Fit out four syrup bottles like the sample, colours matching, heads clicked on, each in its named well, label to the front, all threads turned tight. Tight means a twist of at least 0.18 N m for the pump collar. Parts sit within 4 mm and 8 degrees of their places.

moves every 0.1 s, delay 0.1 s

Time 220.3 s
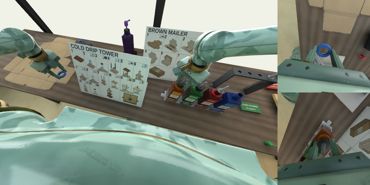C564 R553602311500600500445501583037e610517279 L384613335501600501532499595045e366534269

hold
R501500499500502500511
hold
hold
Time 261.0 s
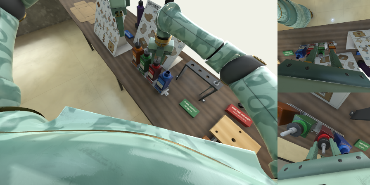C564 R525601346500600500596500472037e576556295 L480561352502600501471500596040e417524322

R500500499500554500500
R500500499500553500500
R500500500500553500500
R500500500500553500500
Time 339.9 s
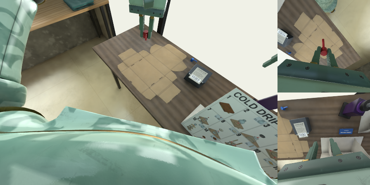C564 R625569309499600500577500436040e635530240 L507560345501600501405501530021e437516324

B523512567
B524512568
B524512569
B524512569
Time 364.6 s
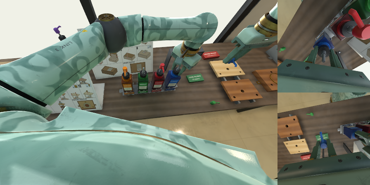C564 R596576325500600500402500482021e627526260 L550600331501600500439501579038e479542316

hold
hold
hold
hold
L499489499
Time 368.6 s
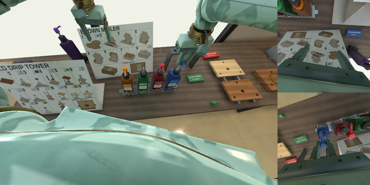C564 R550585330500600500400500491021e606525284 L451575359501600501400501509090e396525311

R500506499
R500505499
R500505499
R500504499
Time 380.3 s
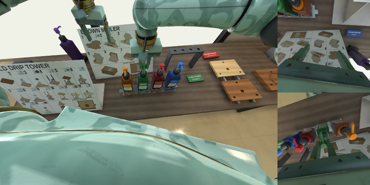C564 R506587325500600500400500492021e572523298 L451575359501600501400501509090e396525311

R500505499
R500503499
hold
hold
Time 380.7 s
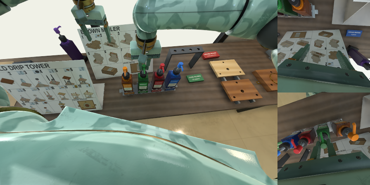C564 R506589325500600500400500492021e572524298 L451575359501600501400501509090e396525311

hold
R500503499
R500506499
R500508500
R501510499
R501512499
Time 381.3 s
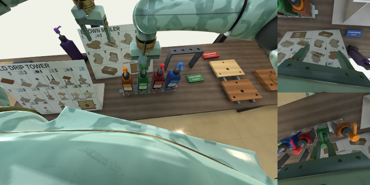C564 R506590326500600501400500492021e572525299 L451575359501600501400501509090e396525312

R501514499
R501513499
R501512499
R501507499
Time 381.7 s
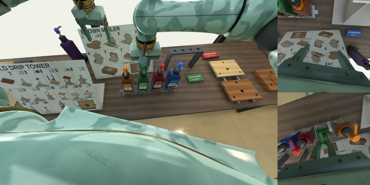C564 R506591326500600501400500492021e572526299 L451575359501600501400501509090e396525312

R501502499
R501497499
R501493499
R500492499
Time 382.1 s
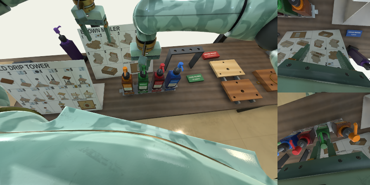C564 R506590325500600500400500492021e572525298 L451575359501600501400501509090e396525311

hold
hold
hold
R500501499
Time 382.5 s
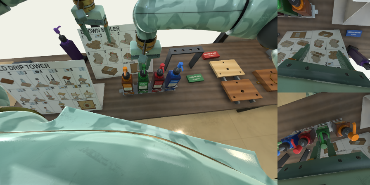C564 R506589325500600500400500492021e572524298 L451575359501600501400501509090e396525311

R500504498
R500503498
R501500499500500500515
hold
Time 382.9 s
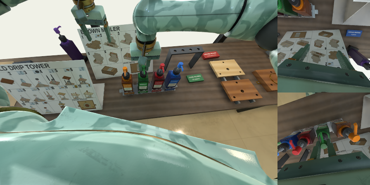C564 R506591325500600501400500492022e572525299 L451575359501600501400501509090e396525311

hold
hold
R500497499
R500481499
R500463499
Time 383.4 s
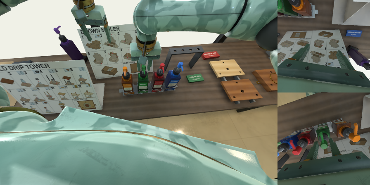C564 R506590325500600500400500492036e572525298 L451575359501600501400501509090e396525311

R500452499
R500449499499500500540
R500455499499500500540
R500466499500500499540
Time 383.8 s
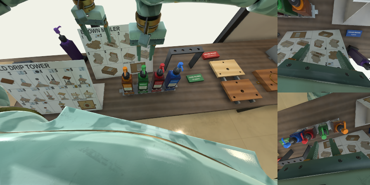C564 R506571325500600500400500492041e572512296 L451575359501600501400501509090e396525312

R500481500500500499518
hold
hold
hold
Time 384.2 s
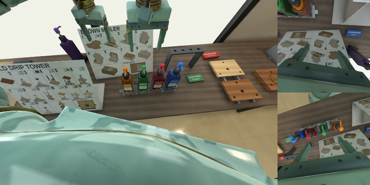C564 R506561325500600500400500492090e571506294 L451575359501600501400501509090e396525312

hold
R500499499
hold
hold
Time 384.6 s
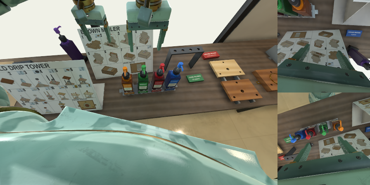C564 R506562325500600500400500492090e571506294 L451575359501600501400501509090e396525311

hold
hold
hold
hold
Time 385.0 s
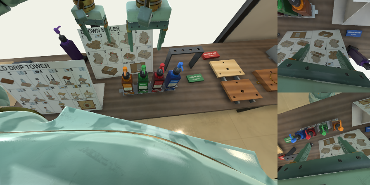C564 R506562325500600500400500492090e571506294 L451575359501600501400501509090e396525311

done
